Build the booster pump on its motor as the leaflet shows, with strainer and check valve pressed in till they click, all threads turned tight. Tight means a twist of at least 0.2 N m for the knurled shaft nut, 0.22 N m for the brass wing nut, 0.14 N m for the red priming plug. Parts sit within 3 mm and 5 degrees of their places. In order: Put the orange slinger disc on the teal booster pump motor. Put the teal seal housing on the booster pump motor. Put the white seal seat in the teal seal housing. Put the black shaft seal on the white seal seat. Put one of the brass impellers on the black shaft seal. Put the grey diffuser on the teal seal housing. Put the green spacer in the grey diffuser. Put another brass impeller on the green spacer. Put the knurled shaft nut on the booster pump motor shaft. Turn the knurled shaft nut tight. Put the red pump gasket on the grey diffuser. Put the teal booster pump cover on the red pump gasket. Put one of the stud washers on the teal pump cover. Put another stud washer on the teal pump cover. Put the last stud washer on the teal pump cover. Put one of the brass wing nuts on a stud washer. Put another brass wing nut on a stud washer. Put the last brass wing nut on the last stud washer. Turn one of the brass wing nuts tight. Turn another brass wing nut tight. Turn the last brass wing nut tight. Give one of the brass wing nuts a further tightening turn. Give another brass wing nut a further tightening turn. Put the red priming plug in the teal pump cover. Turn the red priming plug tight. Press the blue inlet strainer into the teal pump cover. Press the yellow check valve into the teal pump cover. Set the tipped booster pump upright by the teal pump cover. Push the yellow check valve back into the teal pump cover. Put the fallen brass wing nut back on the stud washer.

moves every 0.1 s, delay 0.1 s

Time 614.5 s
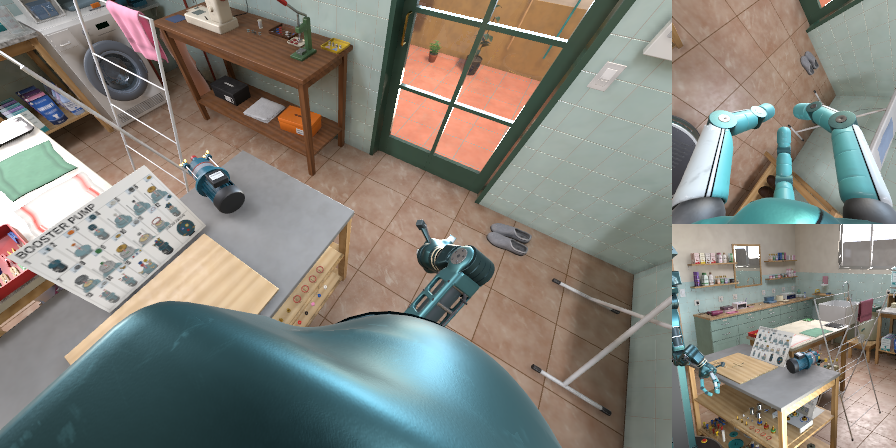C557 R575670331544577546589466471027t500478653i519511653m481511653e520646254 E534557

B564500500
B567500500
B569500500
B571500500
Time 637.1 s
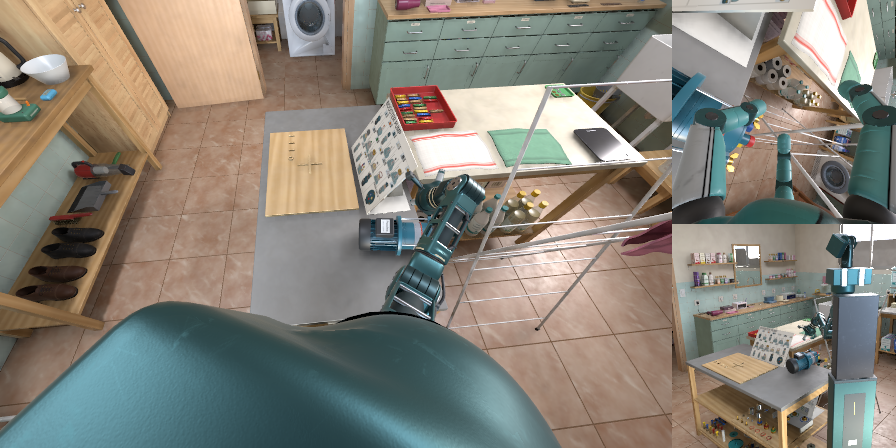C557 R578663378537568563589454498079t500467653i566538653m471517653e536628287 E534557

R526489503511495487500
R525488502510495486500
R524488501509495486500
R522488499509495486500
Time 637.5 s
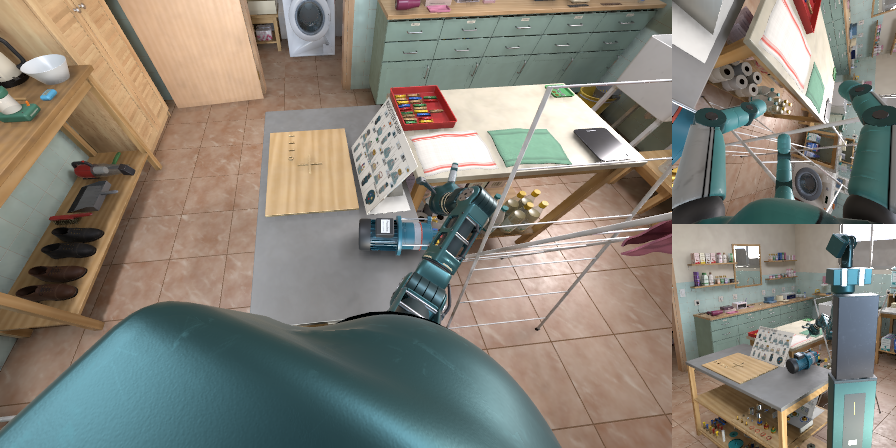C557 R589657380543549576579438496079t500467653i566538653m471517653e538629284 E534557

R521488499508495485500
R520488498507496485500
R518488497507496485500
R517489496506496485500
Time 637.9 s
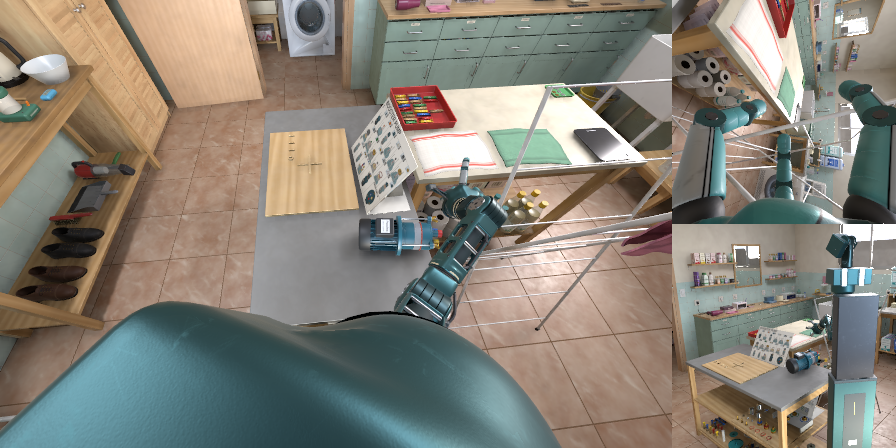C557 R598652380545530584564424493079t500467653i566538653m471517653e540630281 E534557

R516489496506496484500
R515489495505497484500
R513490495504497485500
R512490495503497485500
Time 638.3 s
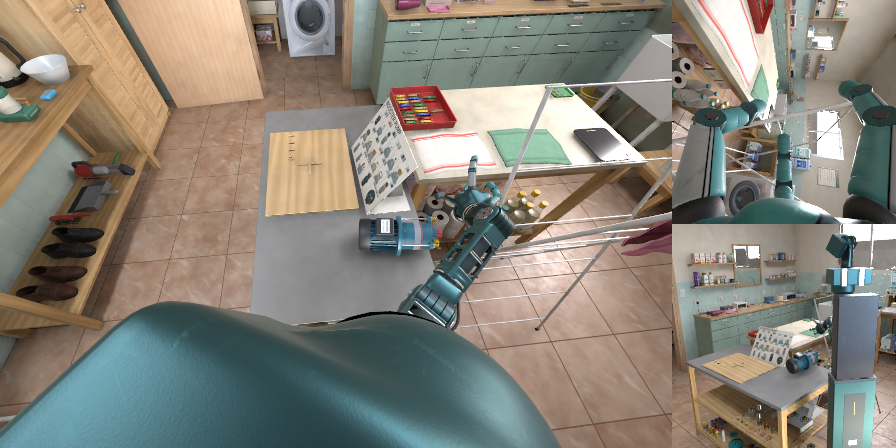C557 R605646379545512588546412489079t500467653i566538653m471517653e542631278 E534557

R511492494503498485500
R510492494503498485500
R509492495502498486500
R508493495502498486500
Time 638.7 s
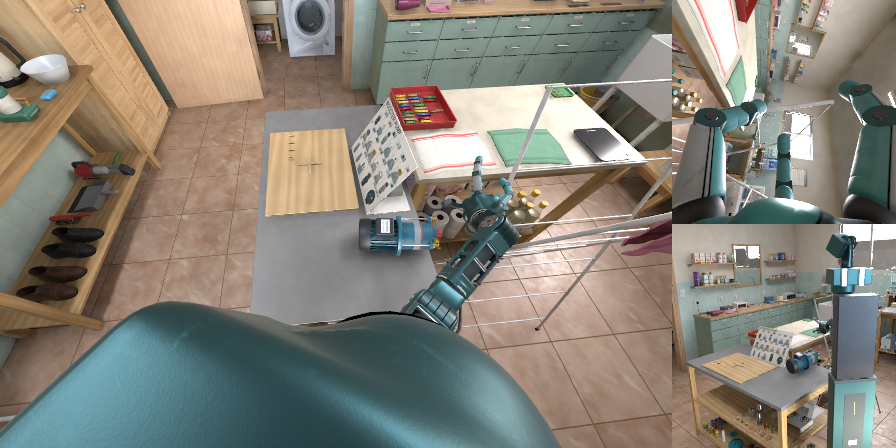C557 R610642377543498590526404486079t500467653i566538653m471517653e542632276 E534557

R507494494501498486500
R506494494501498486500
R505494495500498486500
R504496495500498487500
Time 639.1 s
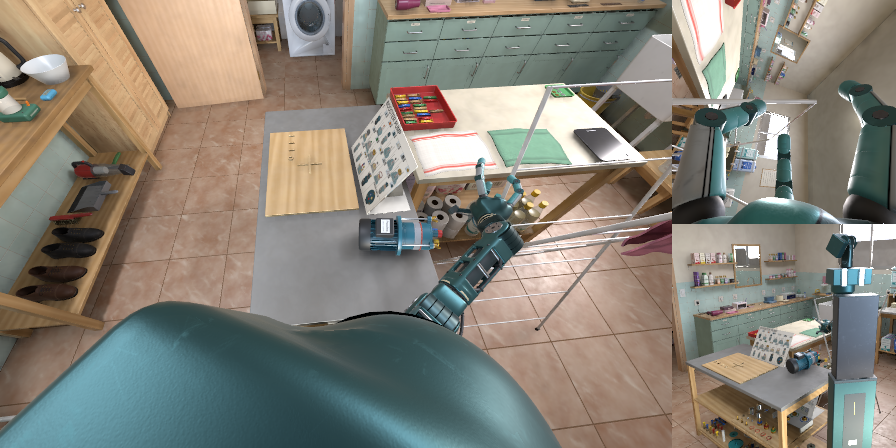C557 R613639374538488592506401484079t500467653i566538653m471517653e543632274 E534557

R504496495500499487500
R504497495500499487500
R503497495499499487500
R503498495499499488500
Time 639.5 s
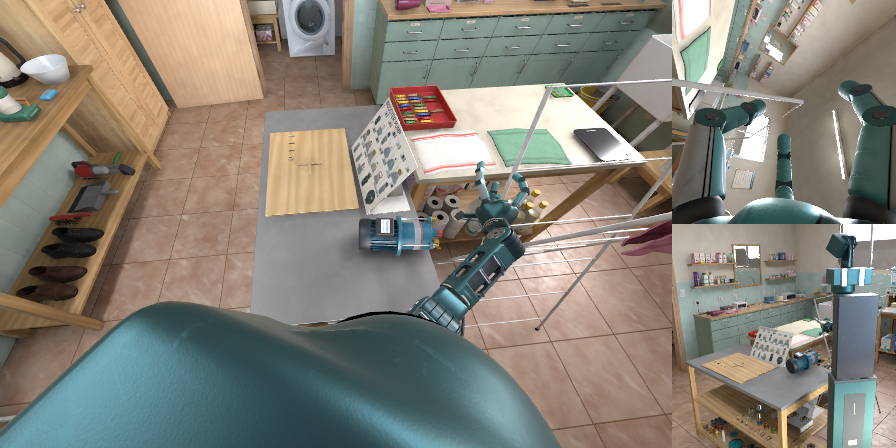C557 R614637372533481593486402485079t500467653i566538653m471517653e543633273 E534557

R503498495499499488500
R503498495498500487500
R502498496498500487500
R501499497498499488500
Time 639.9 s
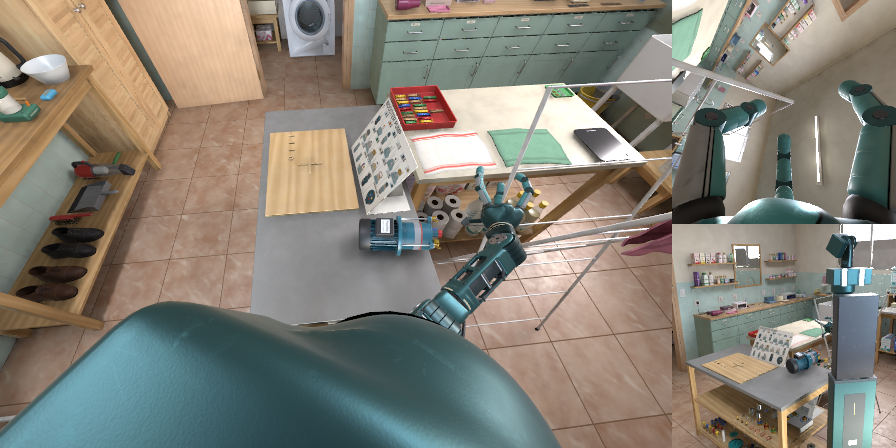C557 R616636370528477593469406486079t500467653i566538653m471517653e543633272 E534557

R501500496498499488500
R501500496497500488500
R501501496497500488500
R501501496497500487500
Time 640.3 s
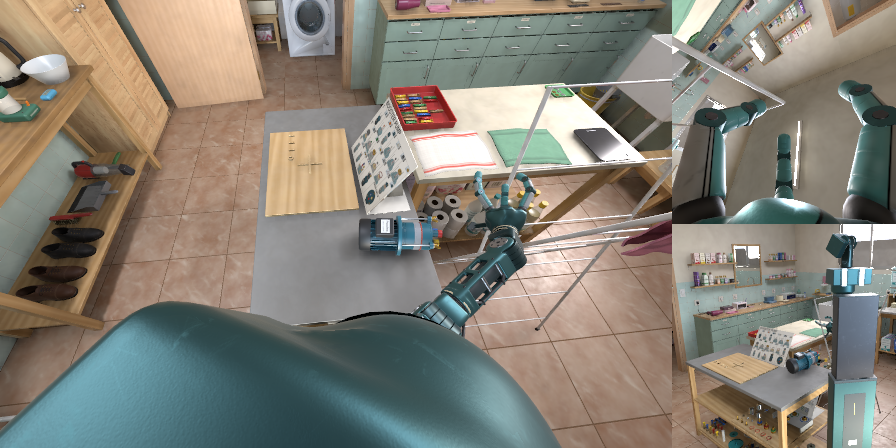C557 R616636369523476594454412488079t500467653i566538653m471517653e543634271 E534557

R501502496497500487500
R500502497497500488500
R500502498496500488500
R500502498496500487500
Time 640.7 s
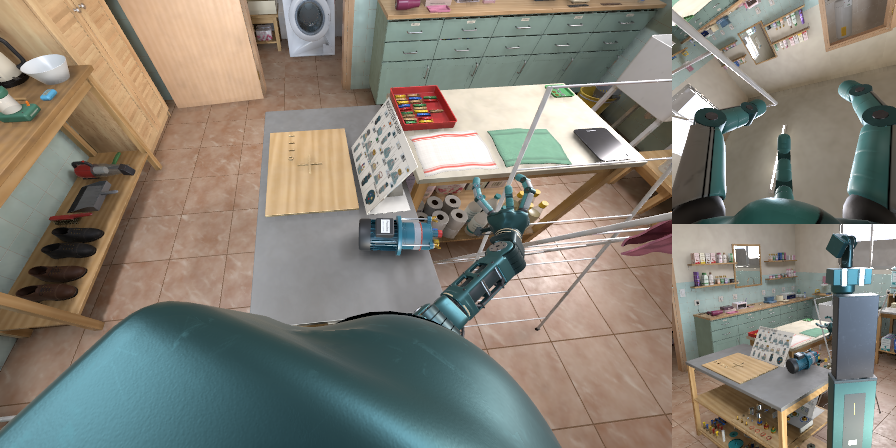C557 R616636367518477596437423493079t500467653i566538653m471517653e543634270 E534557

R500502498496500488500
R500503498497501490500
R500502499498501493500
R500501500499500496500
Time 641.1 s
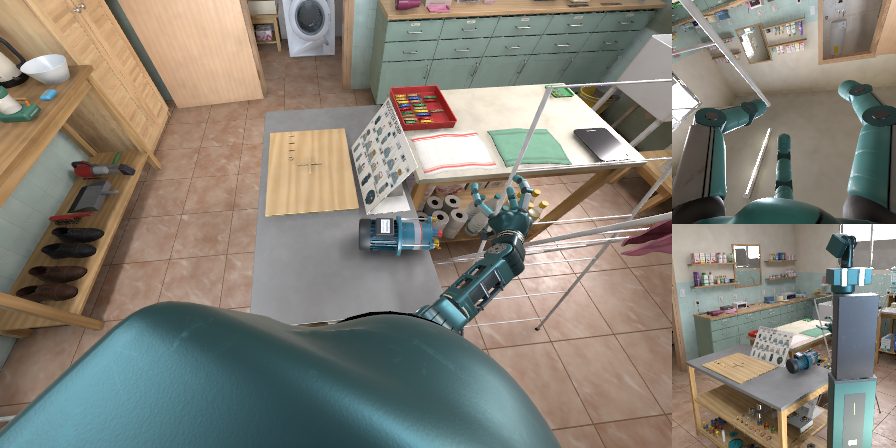C557 R616637366514479597424435497079t500467653i566538653m471517653e542635269 E534557

R500500500
hold
hold
hold
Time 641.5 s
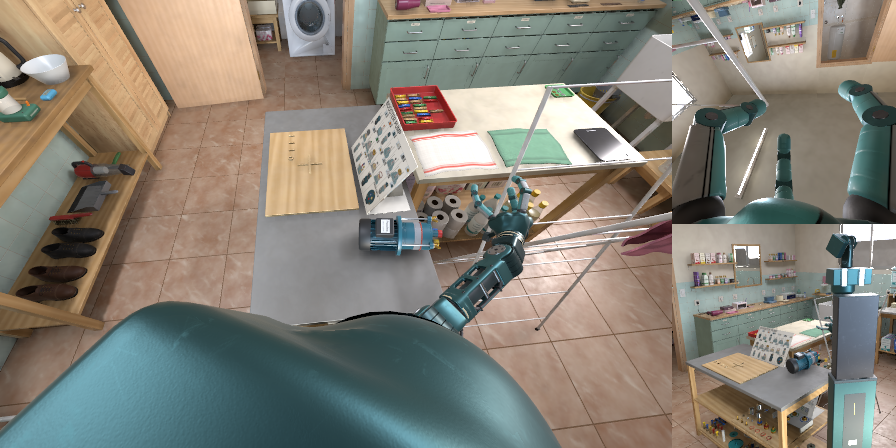C557 R616638366513480597422438498079t500467653i566538653m471517653e542635269 E534557

R500504500e499504500
R500509500e500509500
R500513500e500514500
R500517500e500518500
R500521500e500521500
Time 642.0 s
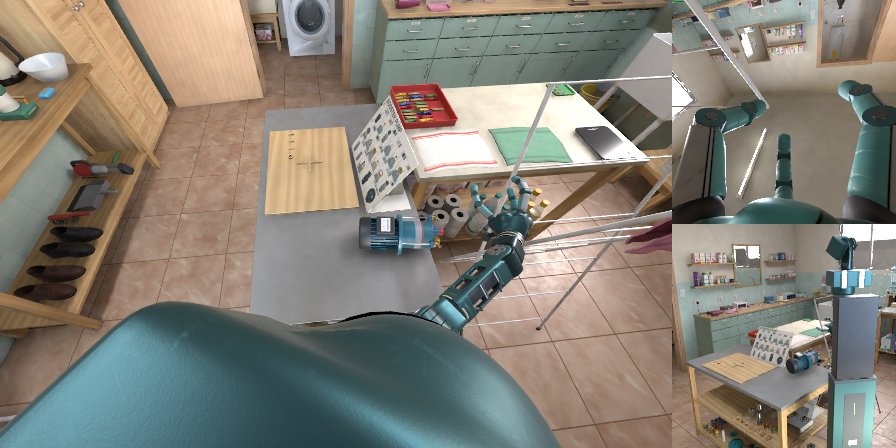C557 R616638366513480597422437498079t500467653i566538653m471517653e543635269 E534557

R500525500e500522500
R500527500e500522500
R500526500e500522500
R500522500e500522500
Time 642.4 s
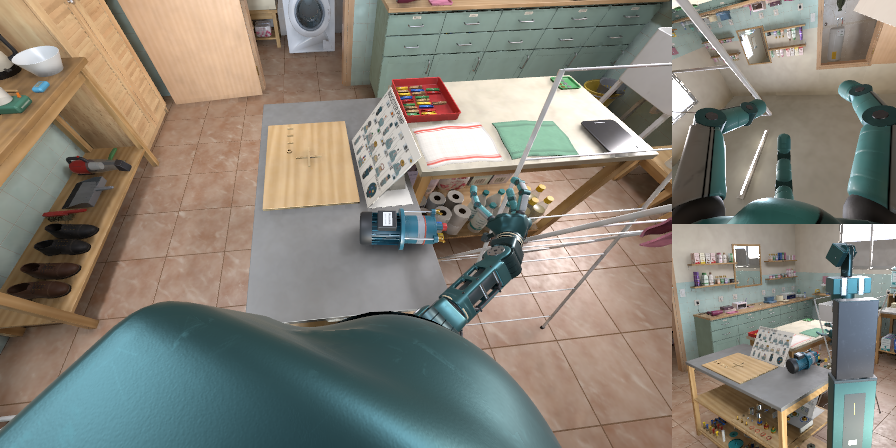C557 R616639366513480597422437498079t500467653i566538653m471517653e542635269 E534557

R500520500e500521500
R500521500e500521500
R500520500e500521500
R500521500e500521500
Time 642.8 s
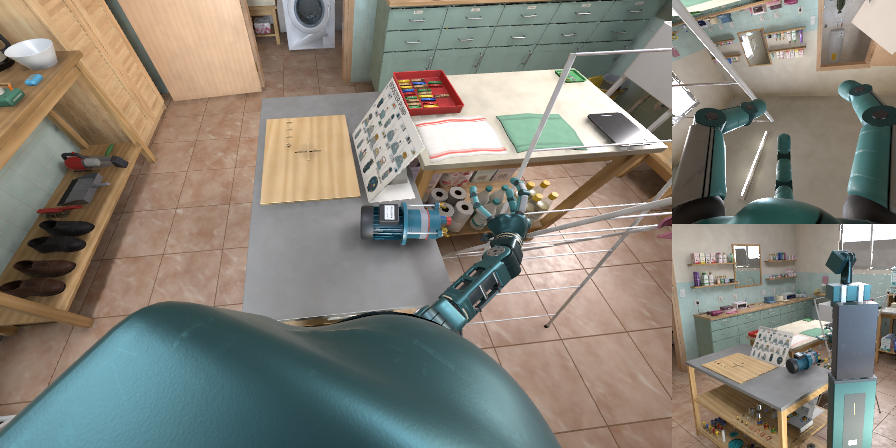C557 R616640366513480597422437498079t500467653i566538653m471517653e543635269 E534557

R500521500e500521500
R500522500e500521500
R500520500e500521500
R500520500e500521500
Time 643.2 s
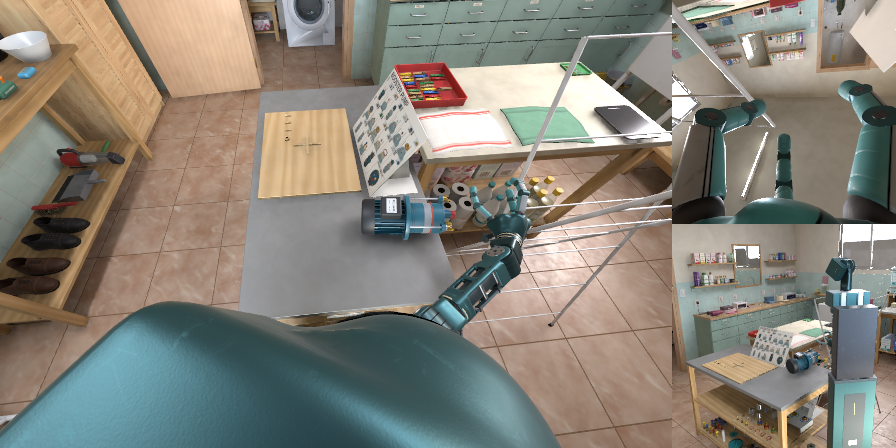C557 R616640366513480597422437498079t500467653i566538653m471517653e542635269 E534557

R500521500e500521500
R500520500e500521500
R500520500e500521500
R500521500e500521500
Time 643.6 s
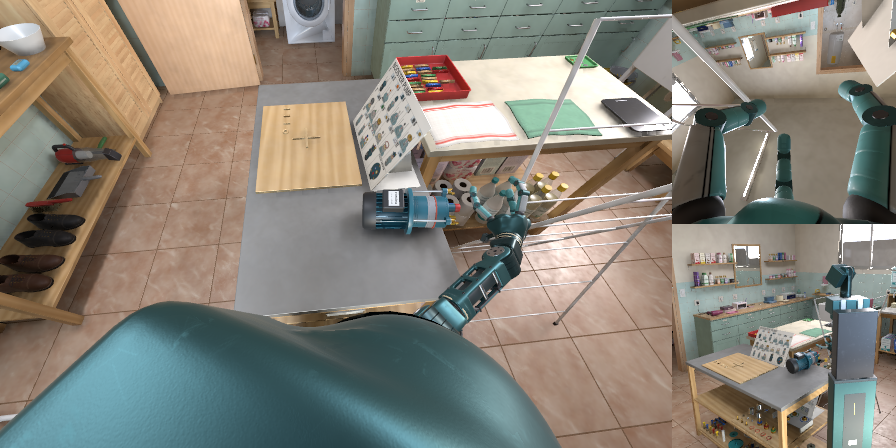C557 R616640366513480597422437498079t500467653i566538653m471517653e543635269 E534557

R500522500e500521500
R500521500e500521500
R500520500e500521500
R500520500e500521500
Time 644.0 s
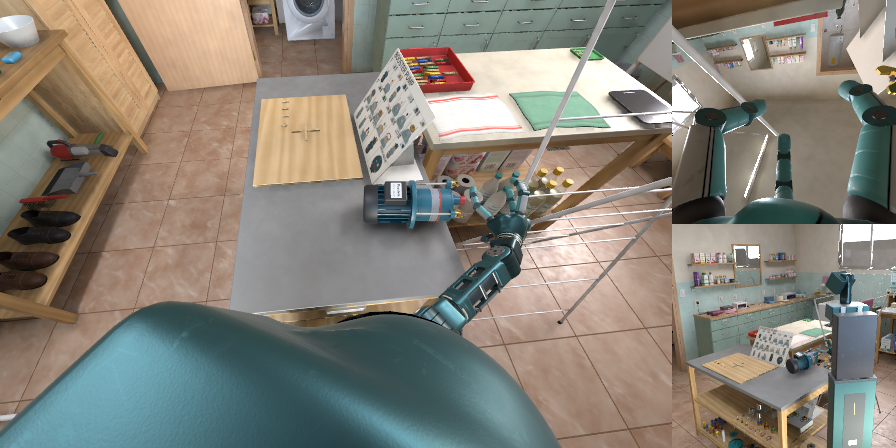C557 R616640366513480597422437498079t500467653i566538653m471517653e543635269 E534557

R500520500e500521500
R500521500e500521500
R500521500e500521500
R500521500e500521500
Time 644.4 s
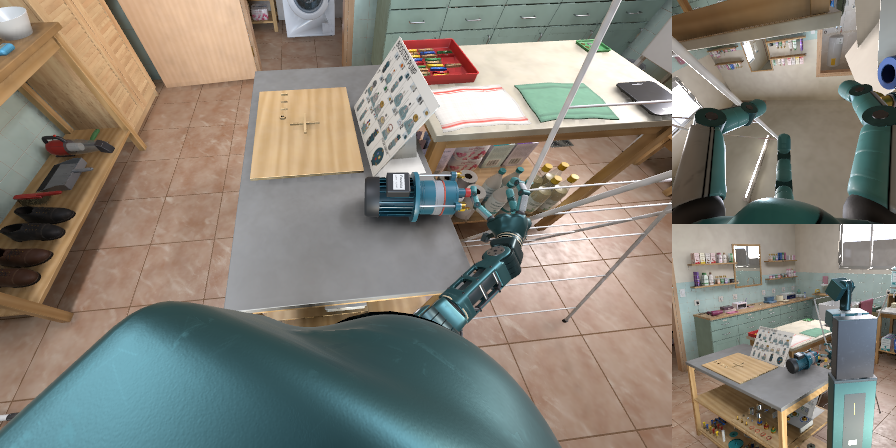C557 R616639366513480597422437498079t500467653i566538653m471517653e543635269 E534557

R500517500e500521500
R500512500e499519500
R500508500e499512500
hold
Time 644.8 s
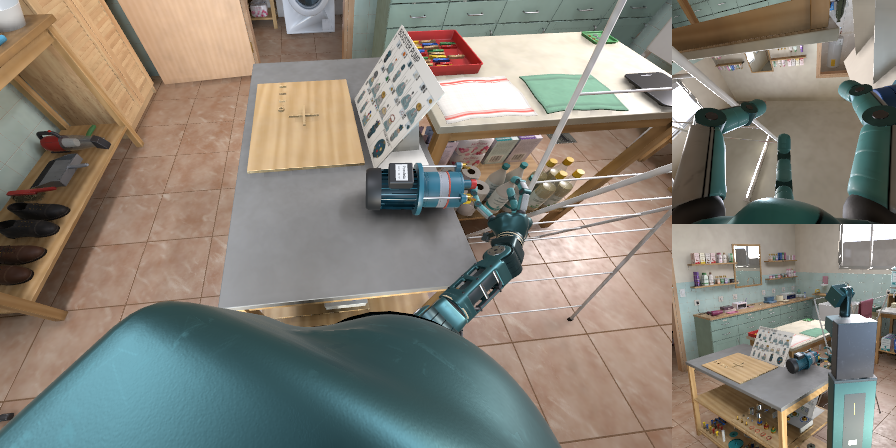C557 R616638366513480597422437498079t500467653i566538653m471517653e542635269 E534557

hold
hold
hold
R495501503499501500500
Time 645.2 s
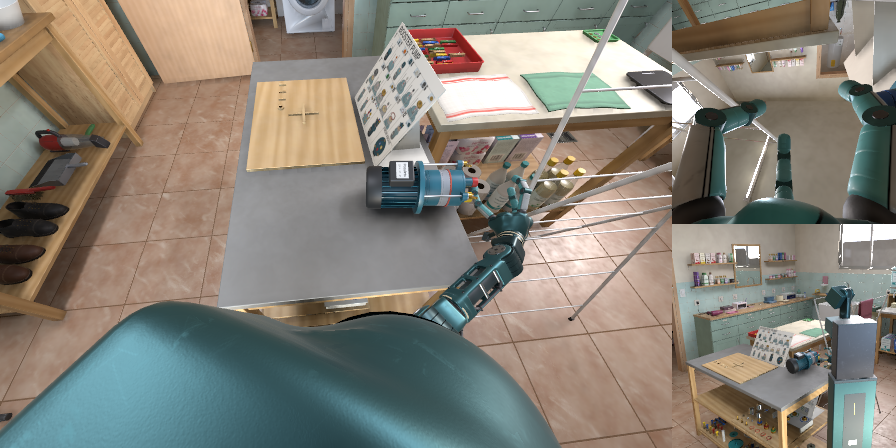C557 R616638366513480597422437498079t500467653i566538653m471517653e542635269 E534557

R491501506498501501500
R489501506498501501500
R491501504499501500500
R492501503
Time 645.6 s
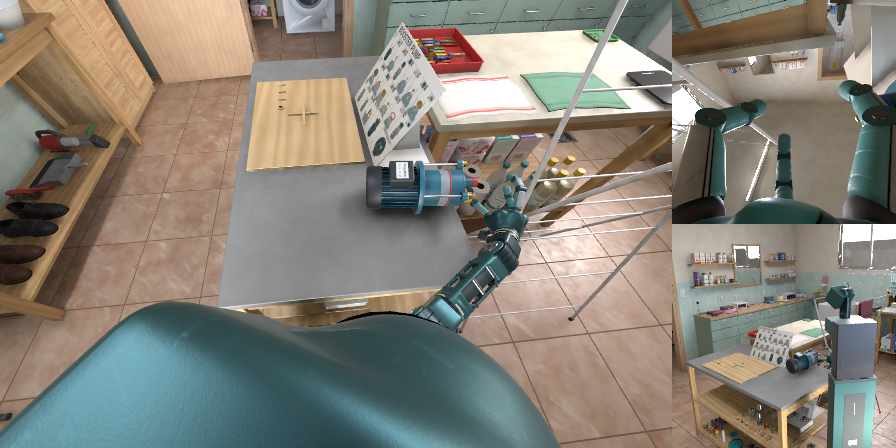C557 R613638368515482597423437500079t500467653i566538653m471517653e540636269 E534557

R494500501
R494501500
R494501501
R494501501
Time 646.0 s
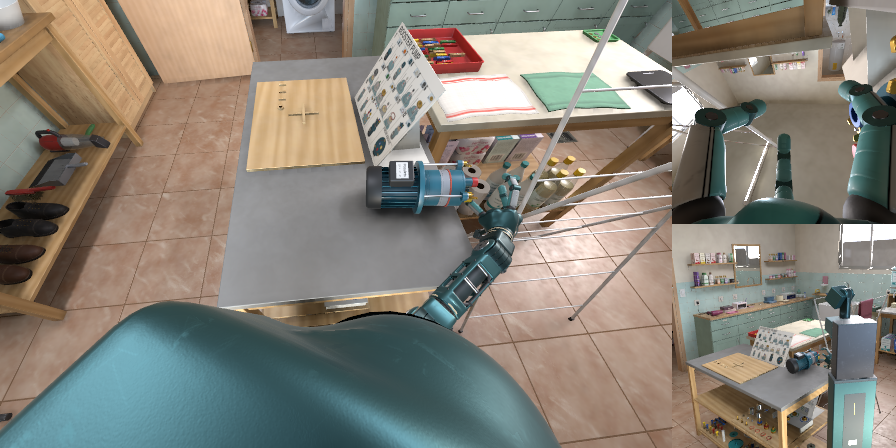C557 R611638369515482597422437500079t500467653i566538653m471517653e538637269 E534557

R494500501
R494501500
R494501501i501501500
R494502501i503502499
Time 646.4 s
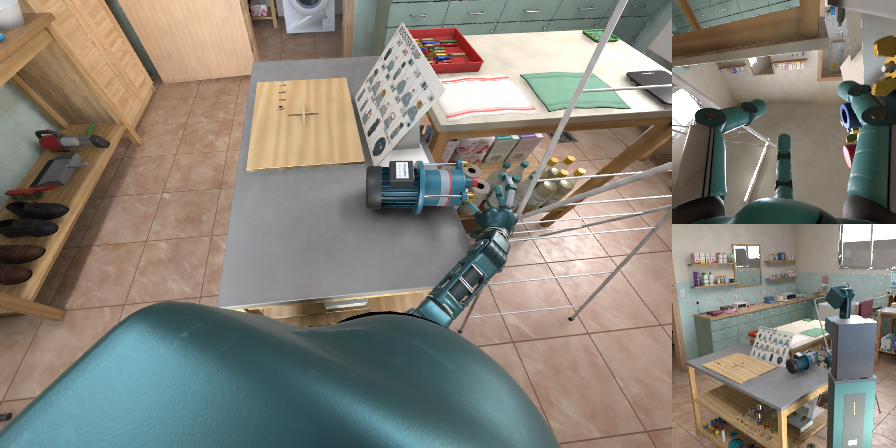C557 R608638369515482597422437500078t500467653i565538653m471517653e536638269 E534557

R494502501i505503498
Ri505503497
Ri506504497
R499501500i505503497
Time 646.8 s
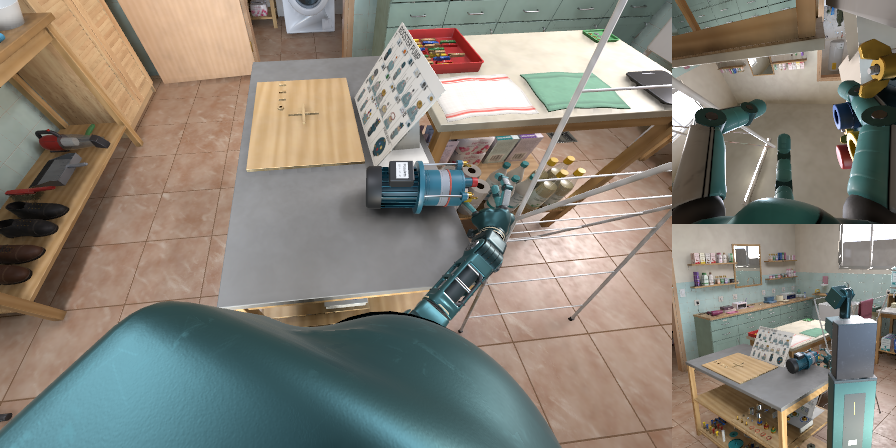C557 R606639369515482597423437500079t500467653i567538652m471517653e535638268 E534557

Ri503502499
Ri500500501
R499500500499500501500i497498502
R499498500499500502500i494497503
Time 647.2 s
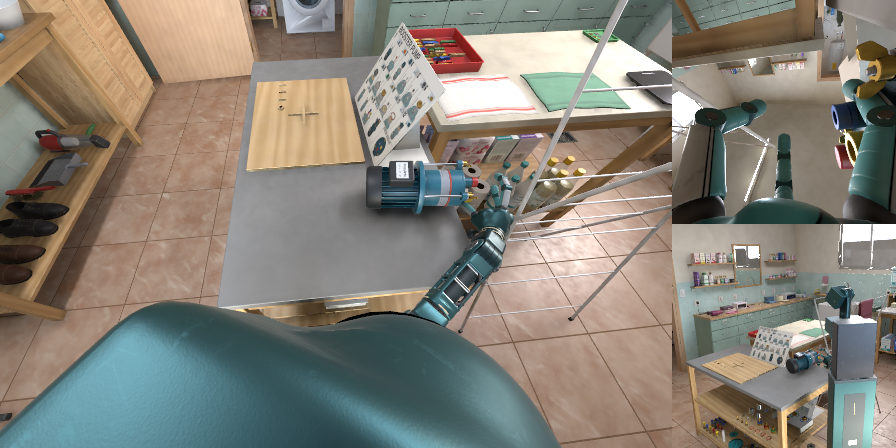C557 R606639369515482597423437500081t500467653i570540651m471517653e535639268 E534557

R499496500499500503500i492496503
R500495500500500504500i492496503
R500493500500500504500i494497502
R500491500500500504500i497498500
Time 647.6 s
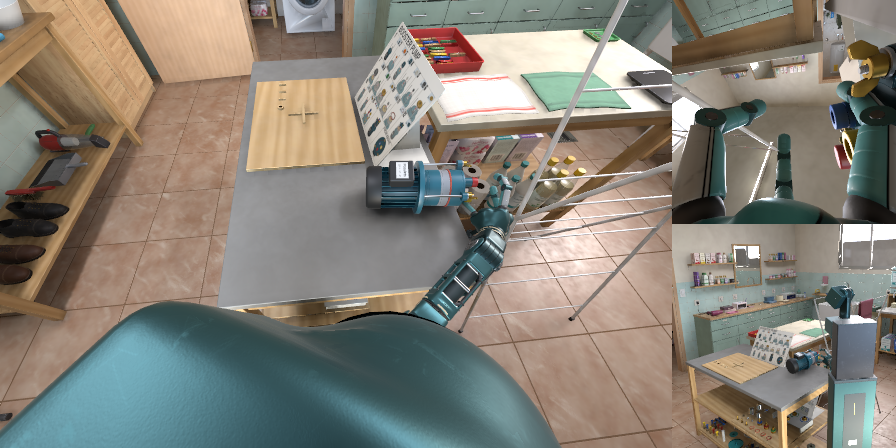C557 R605639369516485598425434502077t500467653i564537654m471517653e534639267 E534557

R499487500500500502500i500500499
R498482500500500500500i503502498
R496479500499500499500i505503497
R494477500499500499500i505503498
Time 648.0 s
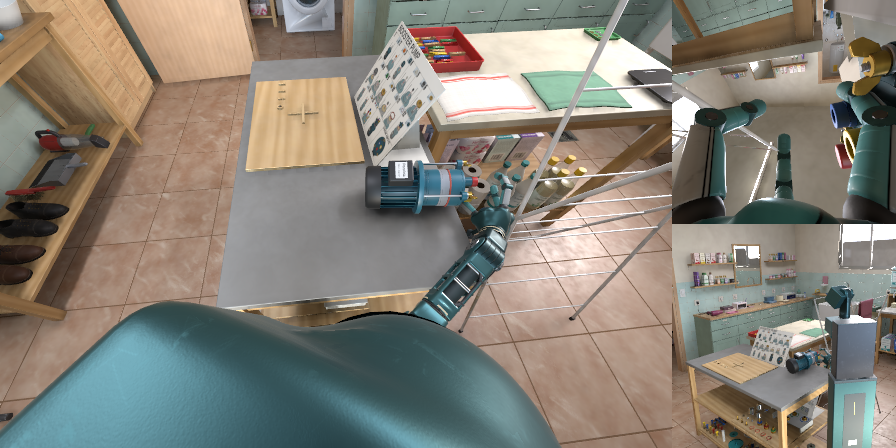C557 R604638368515485598424435502078t500467653i565538652m471517653e533639266 E534557

R493477500498501499500
R493477501497501500500i500500502
R492479501496501501500i498499503
R492481501496501501500i494497505
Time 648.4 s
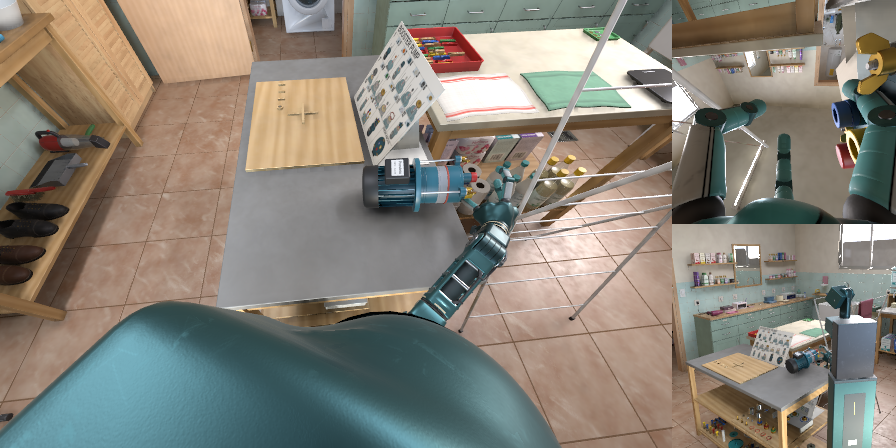C557 R603632368515485598419441503081t500467653i569540651m471517653e532639267 E534557

R494484500497501502500i491495505
R496486499498501503500i490494504
R497488499499501504500i488493503
Ri492495501
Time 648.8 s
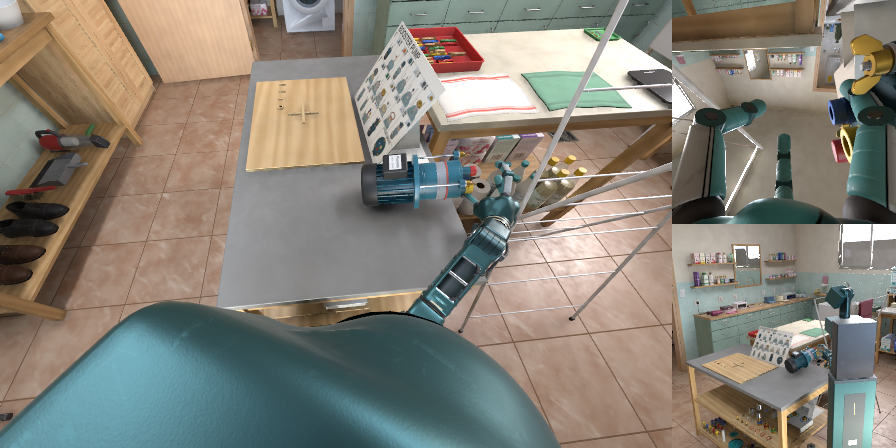C557 R601628368515489598417445507080t500467653i568539654m471517653e532639267 E534557

Ri496498499
Ri500500498
R499493499i500500498
Ri497499499
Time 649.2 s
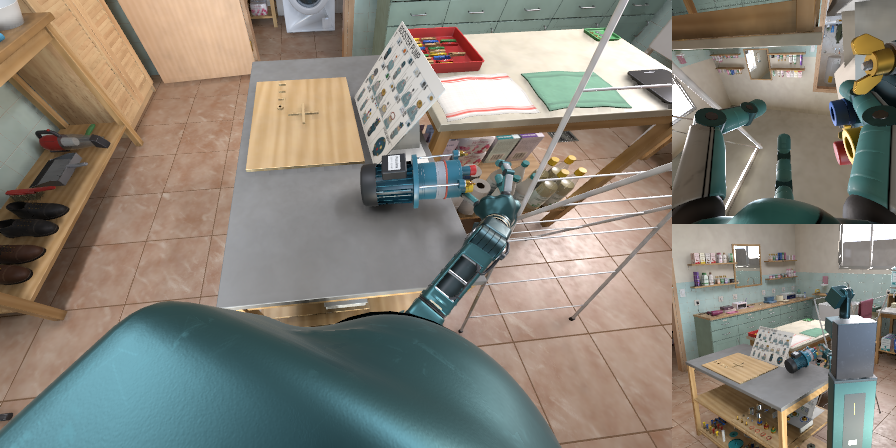C557 R601627369516489598417445507080t500467653i568539652m471517653e532639267 E534557

Ri495497500
Ri493496502
Ri491495505
Ri492496506
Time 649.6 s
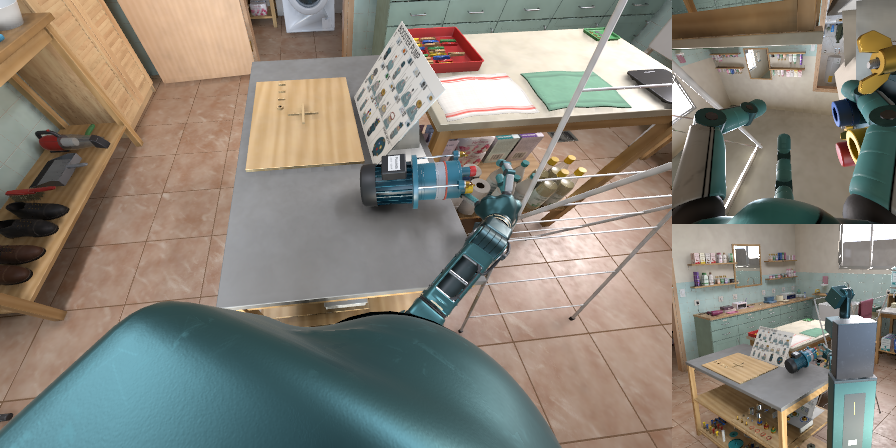C557 R601627368515489598417445507080t500467653i568539650m471517653e532639267 E534557

hold
Ri491495505
Ri490494504
Ri488493503
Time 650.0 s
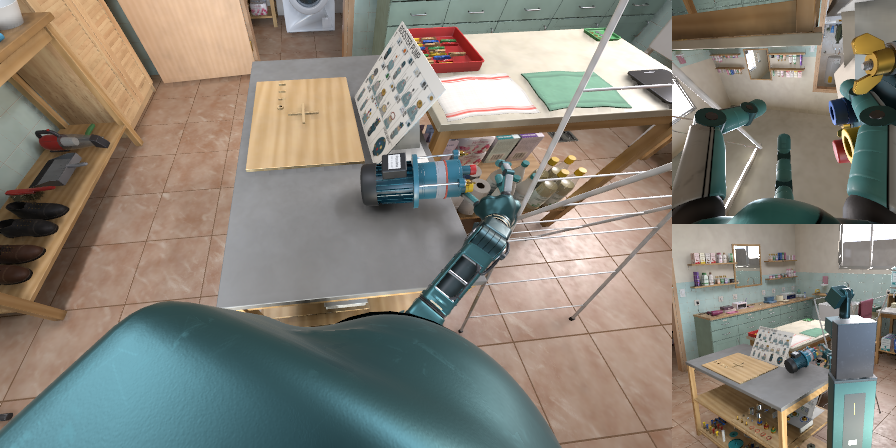C557 R601628368516489598417445507080t500467653i568539653m471517653e532639267 E534557

Ri491495501
Ri495497500
Ri498499499
Ri498499498
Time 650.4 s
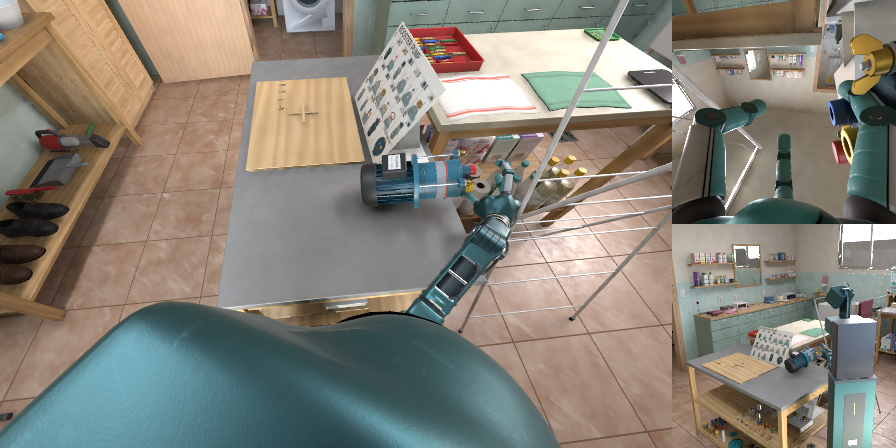C557 R601627369516489598417445507079t500467653i567538653m471517653e532639267 E534557

Ri496498499
Ri494497500
Ri493496503
Ri491495505
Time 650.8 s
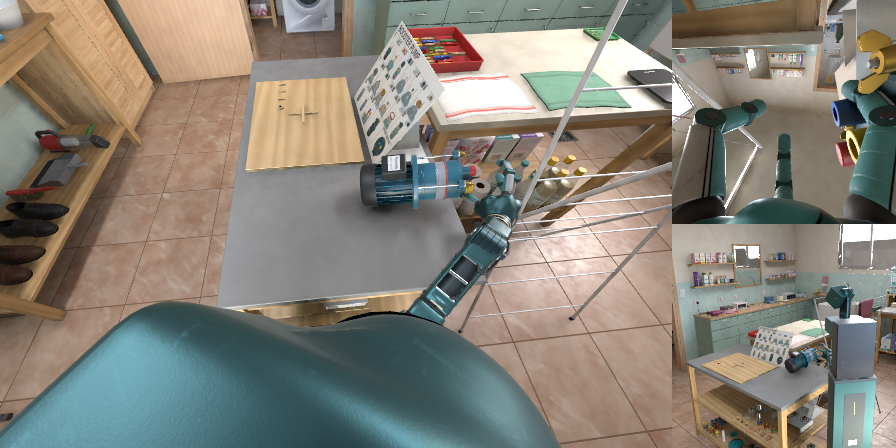C557 R601627368515489598417445507080t500467653i568539650m471517653e532639267 E534557

Ri492496506
R496492500500501503500
R495488500500500501500i491495505
R494482499499500499500i490494504
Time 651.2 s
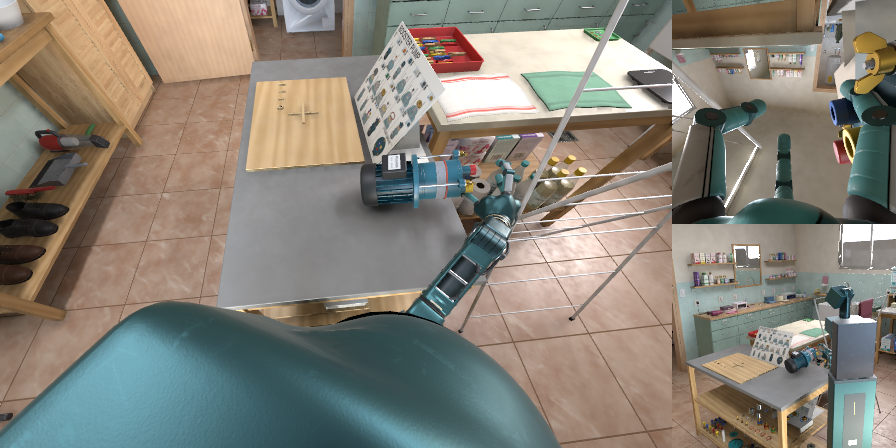C557 R601627369516489598416446507080t500467653i568539653m471517653e532639267 E534557

R492478499498501498500i489494503
R490474499497502497500i491495501
R488473499497502496500i495497500
R487472499498501496500i498499498
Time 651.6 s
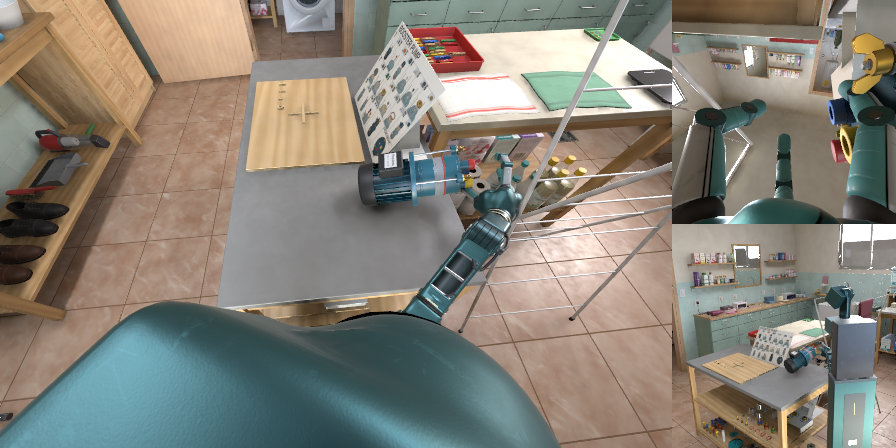C557 R599622369515490598412453509079t500467653i567538654m471517653e531640268 E534557

R486473500499500496500i499499498
R485474501499500495500i497498499
R484476501499500495500i494497501
R483478501499500496500i491495503
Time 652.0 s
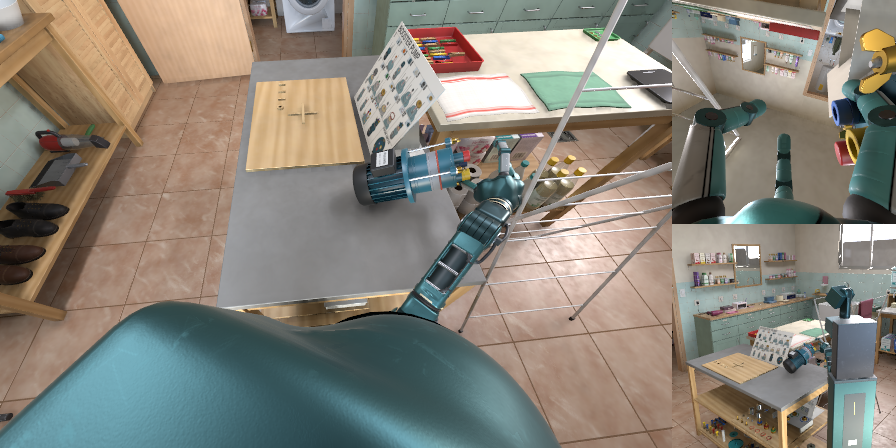C557 R593611370515490598407466511081t500467653i569540650m471517653e529640269 E534557

R483480501499500496500i489493506
R486483501499501497500i492495506
R489487500499501499500
R493491500i490494505
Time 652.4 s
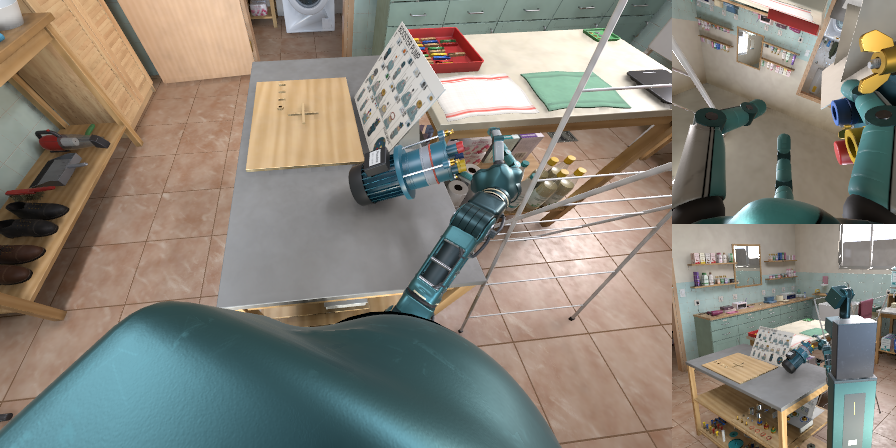C557 R588604370514489598404476511081t500467653i569540652m471517653e528640270 E534557

R497495499499500502500i487493504
Ri485492503
Ri489494502
Ri492496501
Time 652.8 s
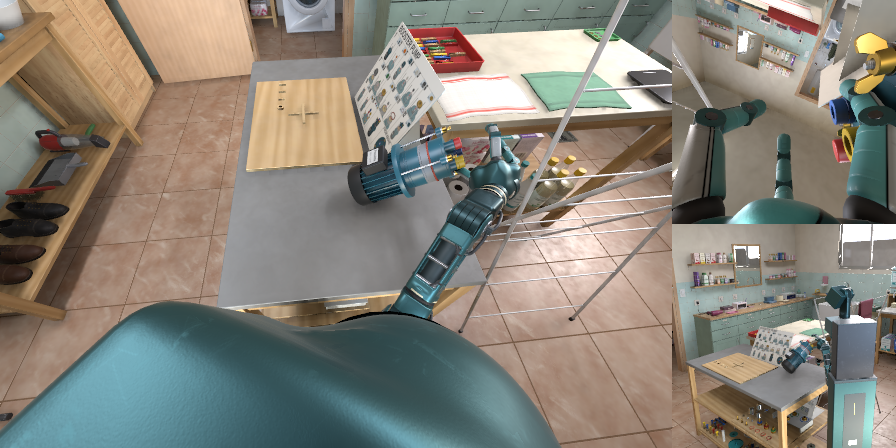C557 R587603370514490599403478512079t500467653i567539654m471517653e528640271 E534557

Ri495497499
Ri497498499
Ri497498499
Ri497499500
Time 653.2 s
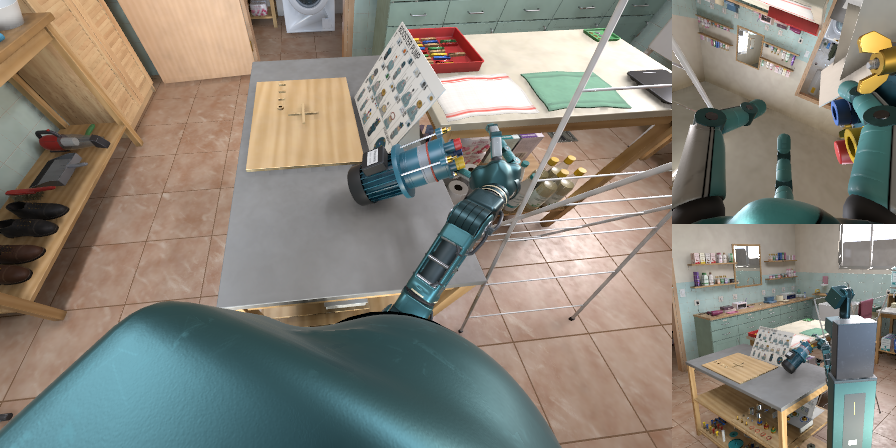C557 R587602370514490599403478512079t500467653i566538652m471517653e528640271 E534557

Ri497498502
Ri496498503
Ri494497505
Ri492496506
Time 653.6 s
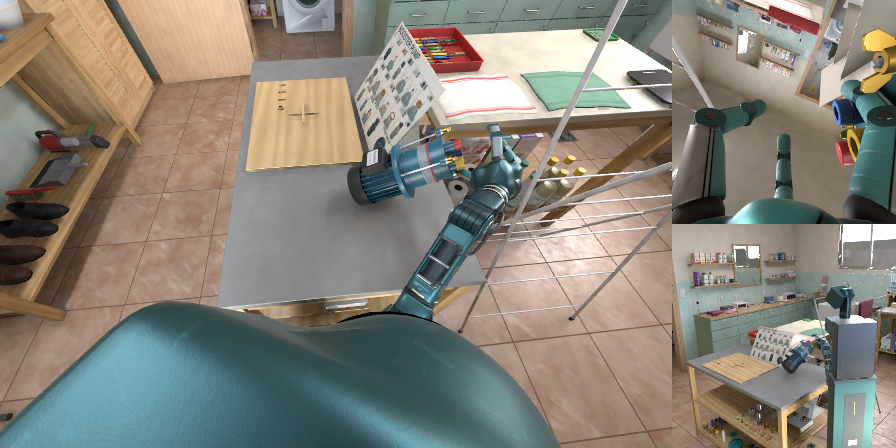C557 R587602370514490599403478511080t500467653i568539651m471517653e528640271 E534557

Ri491495505
R497498499500500503500i489494504
Ri489494502
Ri495497500
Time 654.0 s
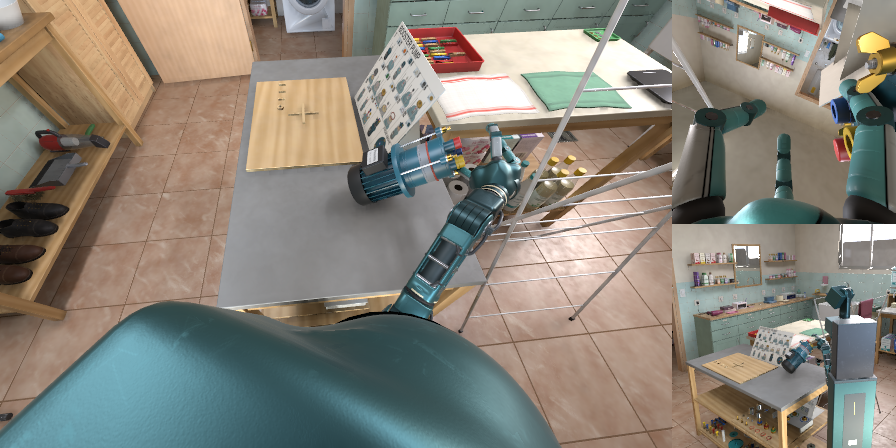C557 R587602370514490598403478512080t500467653i567539654m471517653e528640271 E534557

Ri500500498
Ri503502496
Ri503502496
Ri500500497
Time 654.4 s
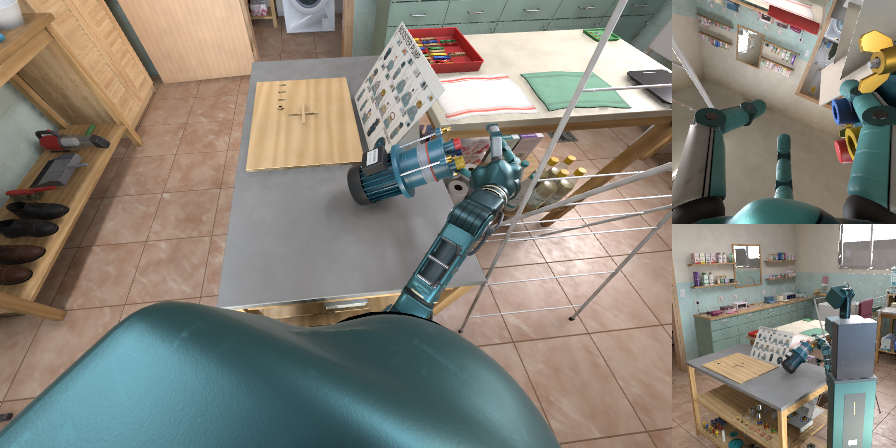C557 R587602370514489598403478511080t500467653i568539652m471517653e528640271 E534557

Ri497498500
Ri495497503
Ri493496506
Ri493496506
